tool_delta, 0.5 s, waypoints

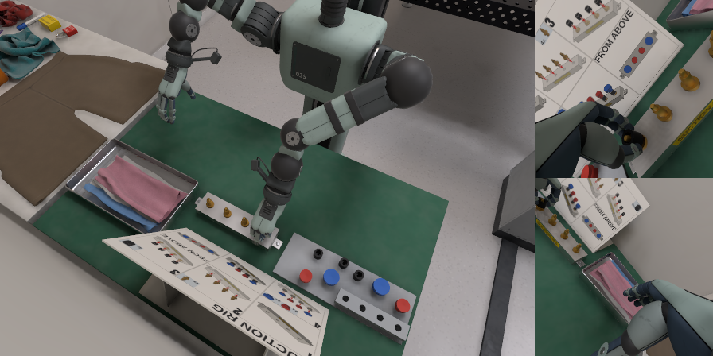R -237 626 608, 1 100 1, -50 1 -87, 81, tips 12 -11 103, 18 88 105, 4 90 105, -11 90 102. L -16 749 305, 3 100 0, 50 -1 87, 15, tips 14 -24 104, 20 -53 105, 5 -51 105, -8 -36 47. Base. Camera 802, -1 85 52, 100 1 0

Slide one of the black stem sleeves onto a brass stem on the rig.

R501500500499501500500t500500500i500501499m500500500r500500500 L500499508500500500486t500486496i499504499m499508496r500500500 B500500500
